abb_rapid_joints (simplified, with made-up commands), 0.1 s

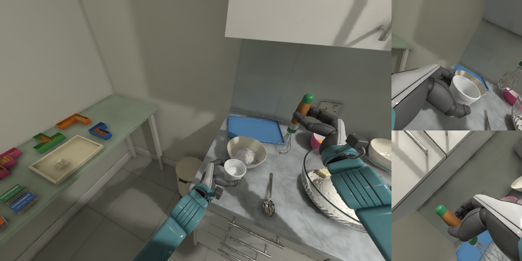R joints 18 35 -19 126 -11 -44 133, 550 -210 298, 75 66 0, 66 -75 5, 22, tips 16 32 123, 21 70 126, 4 70 126. L joints -1 -1 -34 111 -21 -35 94, 454 -45 92, 45 -82 -35, -88 -48 0, 56, tips 15 -10 125, 21 -82 126, 4 -80 125. Torso joints 402. Base. Head 12 41. Camera 122 17 557, 74 15 -66, 20 -98 0
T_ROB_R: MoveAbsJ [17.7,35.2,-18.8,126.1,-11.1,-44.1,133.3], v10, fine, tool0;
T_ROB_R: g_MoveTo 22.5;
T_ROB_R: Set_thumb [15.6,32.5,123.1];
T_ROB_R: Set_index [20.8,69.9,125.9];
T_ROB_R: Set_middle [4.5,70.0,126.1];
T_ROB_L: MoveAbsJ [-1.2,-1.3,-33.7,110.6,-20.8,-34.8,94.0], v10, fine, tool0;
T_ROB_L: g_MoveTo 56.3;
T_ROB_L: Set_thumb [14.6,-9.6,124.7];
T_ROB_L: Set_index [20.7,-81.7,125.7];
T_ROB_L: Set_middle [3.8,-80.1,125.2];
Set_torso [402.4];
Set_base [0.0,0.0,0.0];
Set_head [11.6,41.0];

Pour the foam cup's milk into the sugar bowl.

T_ROB_R: MoveAbsJ [17.6,35.1,-18.8,126.0,-11.2,-44.0,133.3], v20, fine, tool0;
T_ROB_R: g_MoveTo 7.7;
T_ROB_R: Set_thumb [17.9,57.5,113.0];
T_ROB_R: Set_index [20.4,52.9,121.4];
T_ROB_R: Set_middle [4.0,59.8,122.9];
T_ROB_L: MoveAbsJ [5.6,1.4,-37.7,115.7,-21.9,-46.2,98.9], v300, fine, tool0;
T_ROB_L: g_MoveTo 41.7;
T_ROB_L: Set_thumb [15.1,-15.8,124.5];
T_ROB_L: Set_index [20.7,-79.6,125.6];
T_ROB_L: Set_middle [3.9,-77.1,124.7];
Set_torso [403.4];
Set_base [0.1,-0.1,0.0];
